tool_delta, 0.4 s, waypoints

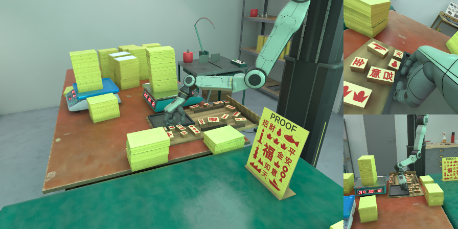R -8 647 1160, 7 97 -25, -96 0 -28, 9, tips 20 37 129, 23 76 130, 8 52 90, -14 48 80. Base. Camera 1439, -2 44 90, 100 4 0

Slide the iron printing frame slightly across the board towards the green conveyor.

R513500504500500500499t503500500i500500500m500500500r500500500 B500500500
